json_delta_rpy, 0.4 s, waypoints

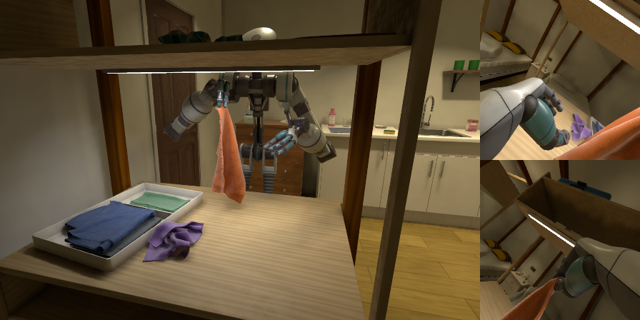R 741 -1 1300, 72 24 -65, 54 37 75, 0, tips 20 46 154, 31 62 155, 6 61 155. L 679 196 1109, 50 -76 -42, -84 -55 0, 45, tips 22 -25 153, 30 -90 154, 5 -90 154. Base. Camera 1846 365 1383, -93 -25 -27, -25 97 0

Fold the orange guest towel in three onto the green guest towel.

{"right": {"position": {"x": 34.5, "y": 32.1, "z": 15.9}, "rotation": {"roll": -4.1, "pitch": -5.4, "yaw": 14.2}, "thumb": {"thumb_x": 4.7, "thumb_y": 35.2, "thumb_z": -15.2}, "index": {"index_x": -2.8, "index_y": -23.4, "index_z": -11.2}, "middle": {"middle_x": 1.1, "middle_y": -10.8, "middle_z": -6.2}}, "left": {"position": {"x": 5.6, "y": 4.4, "z": 6.6}, "rotation": {"roll": -4.3, "pitch": -2.8, "yaw": -2.2}, "thumb": {"thumb_x": 0.0, "thumb_y": -0.2, "thumb_z": 0.5}, "index": {"index_x": 0.0, "index_y": 0.3, "index_z": 0.1}, "middle": {"middle_x": 0.0, "middle_y": -0.6, "middle_z": 0.0}}, "base": {"forward": 0.0, "left": -0.1, "turn_left": 0.0}}
